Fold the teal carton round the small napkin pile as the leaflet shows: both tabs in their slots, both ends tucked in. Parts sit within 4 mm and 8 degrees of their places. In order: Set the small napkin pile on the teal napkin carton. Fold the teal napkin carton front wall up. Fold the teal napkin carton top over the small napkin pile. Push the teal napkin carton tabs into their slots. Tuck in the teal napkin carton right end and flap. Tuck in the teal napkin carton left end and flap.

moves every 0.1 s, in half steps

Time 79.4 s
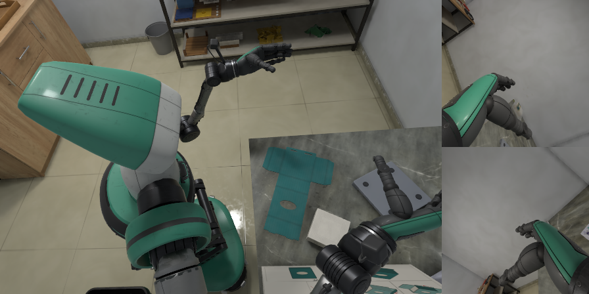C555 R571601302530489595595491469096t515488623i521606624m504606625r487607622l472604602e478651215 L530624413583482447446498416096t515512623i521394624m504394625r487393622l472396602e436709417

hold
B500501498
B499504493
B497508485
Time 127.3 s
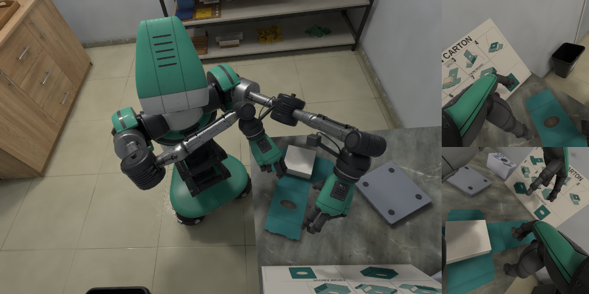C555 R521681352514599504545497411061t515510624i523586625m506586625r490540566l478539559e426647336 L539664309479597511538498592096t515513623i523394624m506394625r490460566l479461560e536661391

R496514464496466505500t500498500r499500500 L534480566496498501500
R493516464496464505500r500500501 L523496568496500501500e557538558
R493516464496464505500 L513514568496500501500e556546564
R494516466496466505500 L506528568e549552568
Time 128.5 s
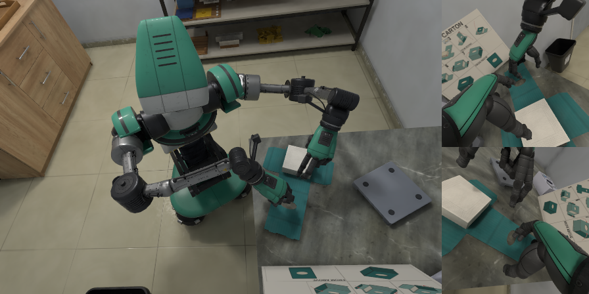C555 R519695330500600500593500463062t515509624i523585625m506586625r490540567l478539559e413661324 L545680355480598504537504593096t515513623i523394624m506394625r490460566l479461560e559686437

R512538492 L502530558499500503500
R509530496 L501524545
R506520498 L501516531
R504510499 L500506514
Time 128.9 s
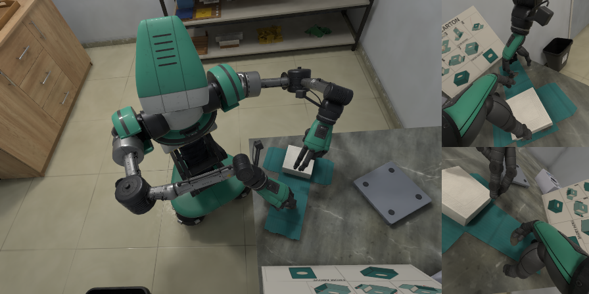C555 R521700329500600500593500464062t515509624i523585625m506586625r490540567l478539559e415665324 L546685363478598503537505593096t515513623i523394624m506394625r490460566l479461560e559686451

L499500503500500500500
hold
L500500500
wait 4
Lt500503499i500496498m500498499r500500501
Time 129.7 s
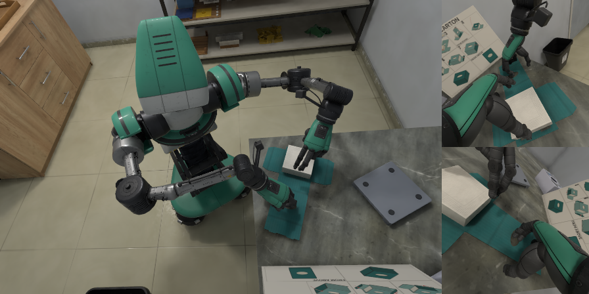C555 R521701329500600500593500464062t515509624i523585625m506586625r490540567l478539559e415665324 L546685363478598503537505593096t515513623i523394624m506394625r490460566l479461560e559686452

Lt499510495i499488493m499491495r499498515l500501505
Lt499517490i498482489m499484490r497476541l499493529
Lt502519486i498484488m498485489r494435544l494459544
Lt499514489i499487489m498486489r498414519l489422523
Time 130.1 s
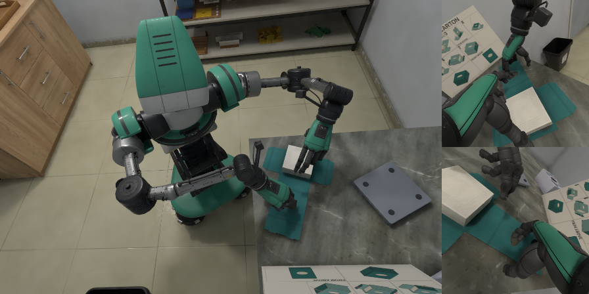C555 R521701329500600500593500464062t515509624i523585625m506586625r490540567l478539559e415665324 L546685363478598503537505593096t515532611i521376612m505378614r486417615l475439602e559686452

Lt501507493m499490492l492427497
Lt500502497l497458482
Lr501492495l501487489
Ll500493492
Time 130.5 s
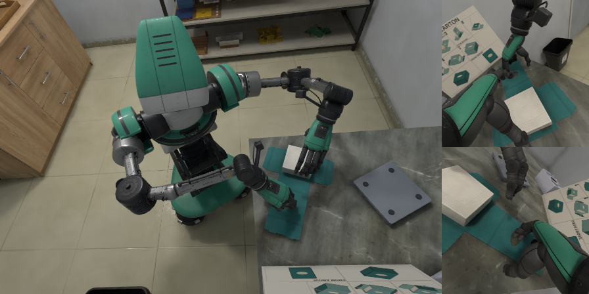C555 R521701329500600500593500464062t515509624i523585625m506586625r490540567l478539559e415665324 L546685363478598503537505593096t515536606i522370607m504370608r487371605l470379588e559686452

Rt500497500i499503501m500495499
Rt500491501i497510501m499478490
Rt501488500i495513500m499465472
Rt501488500i494515498m500467457
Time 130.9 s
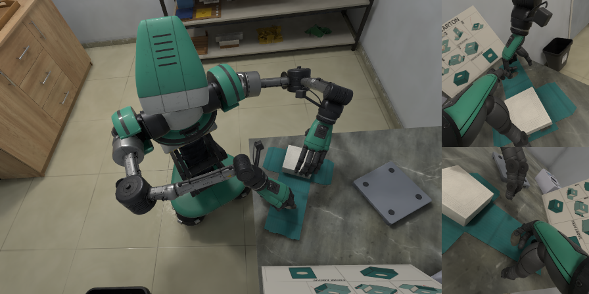C555 R521701329500600500593500464064t515500625i520595626m504562613r490540567l478539559e415665324 L546685363478598503537505593096t515536606i522370607m504369608r487370605l469375583e559686452

Rt501489498i495510498m502481466
Rt500492498i497505498m501494483
Rm500498493
Rm500500495
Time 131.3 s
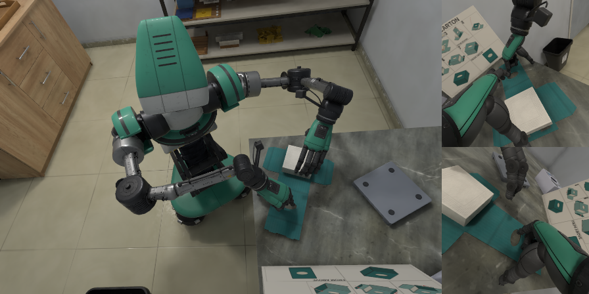C555 R521701329500600500593500464069t515489623i515602625m506543578r490540567l478539559e415665324 L546685363478598503537505593096t515536606i522370607m504369608r487370605l469375583e559686452

Rm500500496
Rt500499500
hold
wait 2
Rt500504501i500497500 Lt500496504i500505504m500504504r500503503l501503504
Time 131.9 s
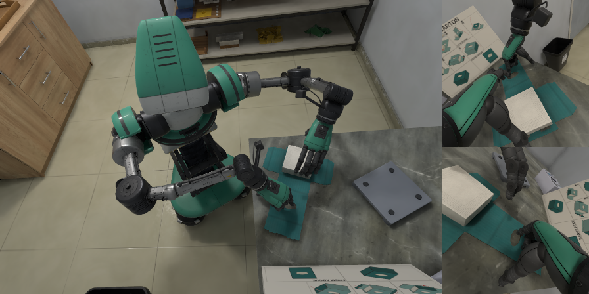C555 R521701329500600500593500464070t515487623i515601625m506543575r490540567l478539559e415665324 L546685363478598503537505593096t515536606i522370607m504369608r487370605l469375583e559686452

Rt500509501i500492500 Lt500491508i500510508m500510508r500509508l503508509
Rt500511501i500491500 Lt500491508i500504503m500503502r500506505l502505506
Rt500512500i500494498 Lt500497502i499501501r500505504l501504504
Rt500511495i500492490 Lt500502498i500503502m500503502r500503502l500502502
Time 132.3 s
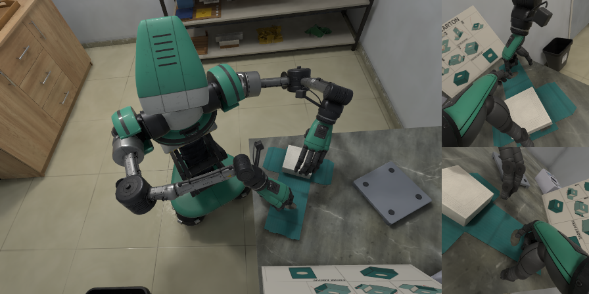C555 R521701329500600500593500464052t515500624i515590626m506543575r490540567l478539559e415665324 L546685363478598503537505593096t515528614i521376612m504374612r487377611l471381590e559686452

Rt499512488i500489483 Lt500500499i500505504m500504504r500504503l501504503
Rt501512483i501490484 Lt500498501i500505504m500504504
Rt500507489i500497493 Li500503503m500504504r500502502
Rt500505493i500498497
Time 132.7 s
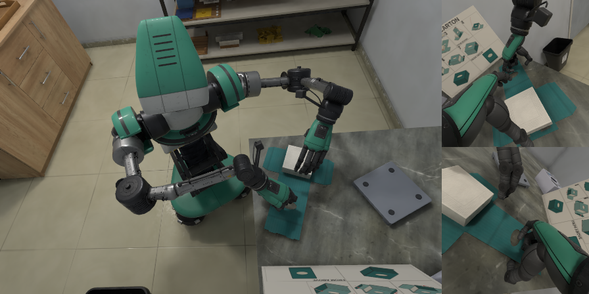C555 R521701329500600500593500464031t516515609i516578608m506543575r490540567l478539559e415665324 L546685363478598503537505593096t515528613i521381616m504379617r487381614l472385594e559686452

Rt499501500i500499500m500500499r500500499 Lt500499501
Rt500499500i500500499 Lm500501500
Rt500501499i500499500 Lt500499501
Lt500498502
